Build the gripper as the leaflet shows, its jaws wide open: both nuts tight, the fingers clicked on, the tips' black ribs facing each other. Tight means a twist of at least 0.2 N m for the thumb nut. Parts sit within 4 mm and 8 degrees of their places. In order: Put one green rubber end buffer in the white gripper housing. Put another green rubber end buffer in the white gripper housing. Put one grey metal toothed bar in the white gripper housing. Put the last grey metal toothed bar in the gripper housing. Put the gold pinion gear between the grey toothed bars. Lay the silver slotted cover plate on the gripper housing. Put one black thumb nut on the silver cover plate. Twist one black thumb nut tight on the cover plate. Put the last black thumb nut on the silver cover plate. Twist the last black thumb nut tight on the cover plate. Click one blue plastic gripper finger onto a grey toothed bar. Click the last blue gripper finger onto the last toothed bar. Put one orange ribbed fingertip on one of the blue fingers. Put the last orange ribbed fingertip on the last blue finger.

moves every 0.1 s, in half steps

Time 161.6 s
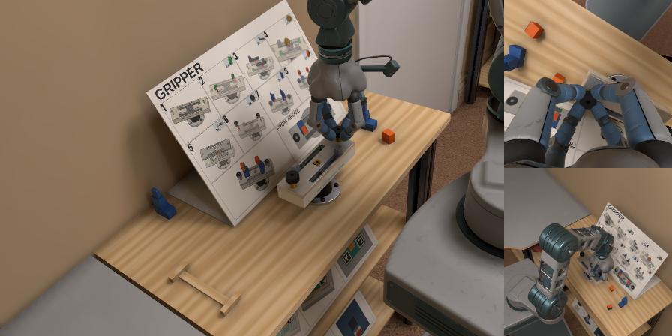C540 R519658456500600500410500455018t500481656i519500656m500518656r482500657e569547429

R501498498500614500500
R501498498498614499500
R501498498498614499500
R501498498500614500500
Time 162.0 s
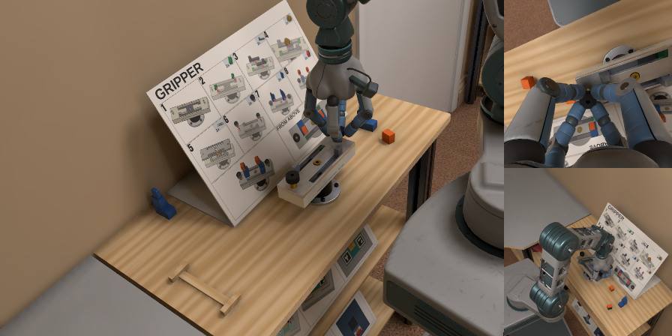C540 R519658456500600500407500536018t500481656i519500656m500518656r482500657e568547429

R501498498500614500500
R501498498500614500500
R499498498500614500500e506504500
R499498498499614502500
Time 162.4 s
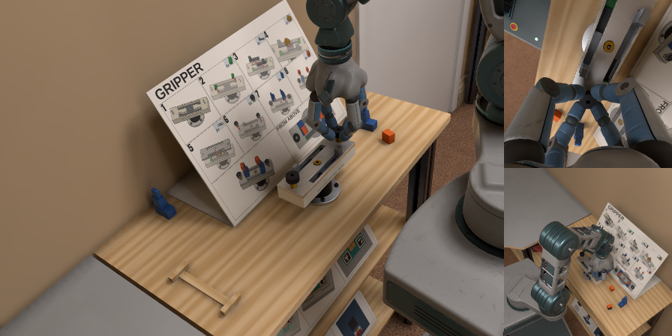C540 R519658456501600500464500593018t500481656i519500656m500518656r482500657e568547429

R501498498499614502500
R498498499500616500500
R498498499500616500500
R498498499499614502500
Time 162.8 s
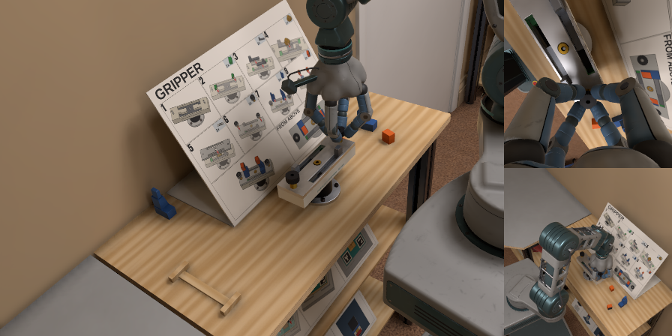C540 R519658456500600500544500590019t500481656i519500656m500519657r482500657e568547429

R498498499499614502500
R498498499500616500500
R498498499500608500500i472501482r530501481
R500498500500570500500
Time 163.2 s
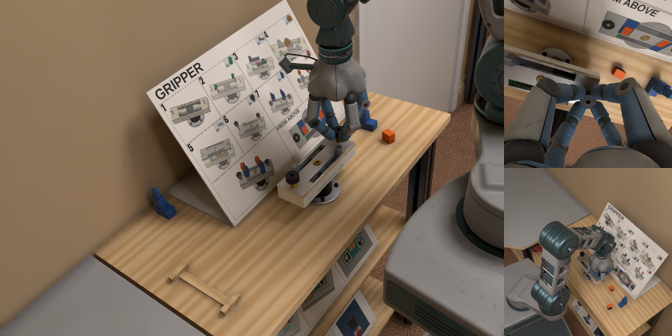C540 R519658456500600500595500530018t500482656i519500656m500519657r482500657e568546429

R500498500500530500500
hold
hold
Rt500514493i478501488m500477487r523501487
Rt500505498i492500496m500492496r508500496
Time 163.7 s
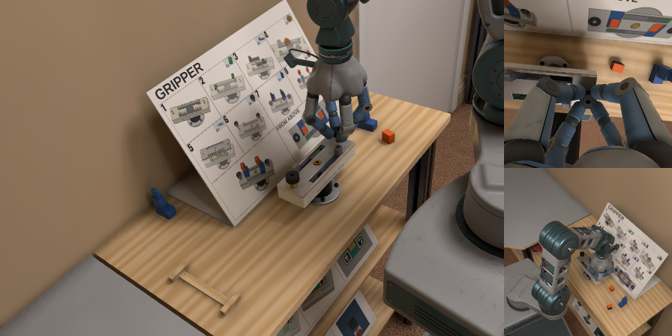C540 R519658456500600500598500519019t500481656i519500656m500519657r482500657e568546429

Rt500499500i501500500m500501500r499500500
Rt500497500i503500500m500503500r497500500
hold
hold
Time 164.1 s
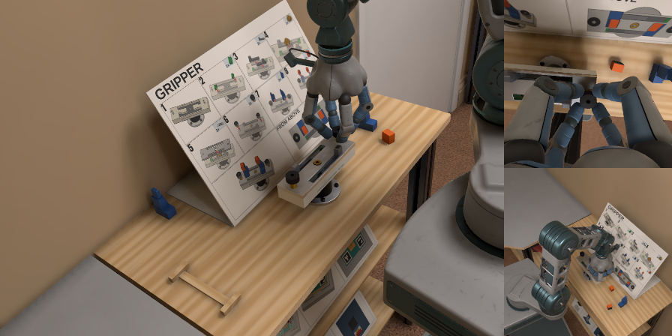C540 R519657456500600500598500518025t500478656i522500657m500522657r478500657e568546429

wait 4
Rm500501500r498500500
Rt500498500i502500500m500502500
Rt500498501i502500501r497500501
Rt500498501i502500501m500502500
Rt500498501
R500492500i501500500r499500500
R500478500
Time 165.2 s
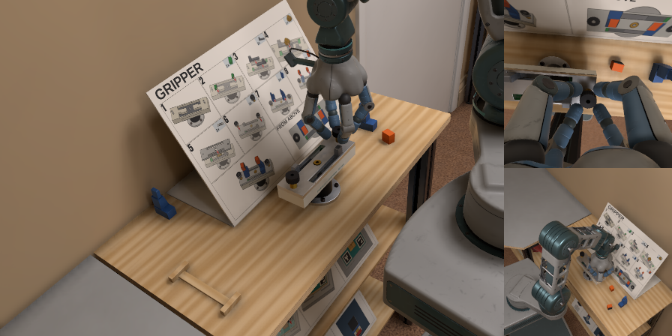C540 R519657456500600500598500518030t500475657i524500657m500525657r475500658e568546429

R502472507502494501500
R510478517500486500500
R514486526500482500500
R517494531500480500500
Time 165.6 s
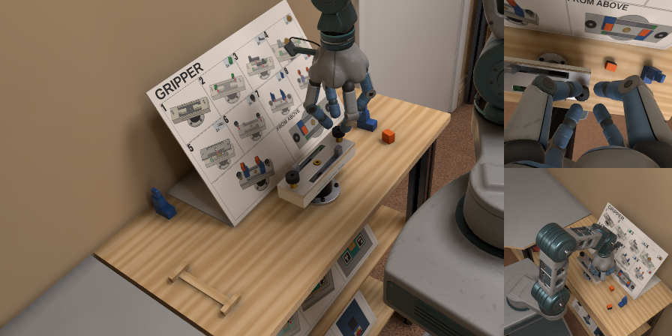C540 R521652459500600500597500526031t500475657i525500657m500525657r475500658e571545428

R518500536500478500500t500499500i501500500m500501500r499500500
R521504545501476498500
R530510560501468498500
R538516574500460500500
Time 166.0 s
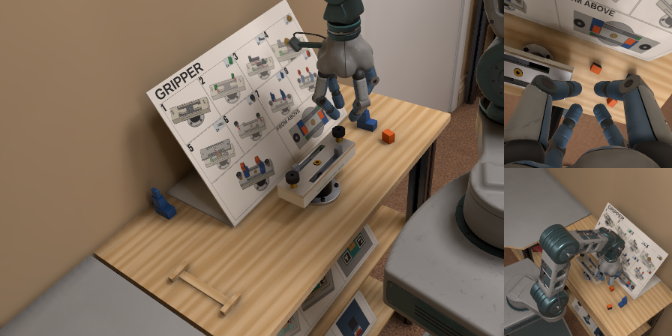C540 R525653469500600500590500543032t500474657i526500657m500525657r474500658e571546431

R544524586500454500500
R545532590502448501500
R539534579502452501500t500499500i501500500m500501500
R532532558502460501500e504526538
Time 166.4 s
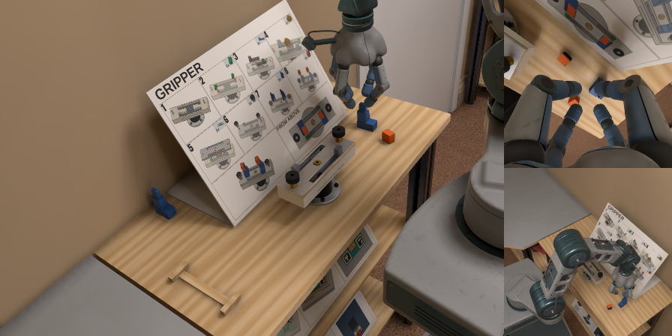C540 R534659486500600499570500572033t500474657i526500657m500526657r474500658e570550441

R519522536502474501500
R509510515502488501500
hold
hold
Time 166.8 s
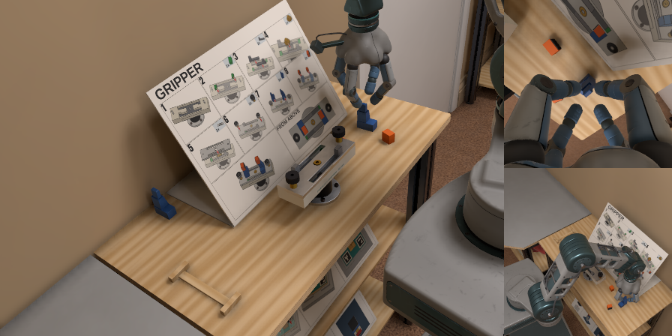C540 R537662491500600500561500580034t500473657i526500657m500526657r474500658e571553444

R500500500
R500502500
R498516499
R498530499
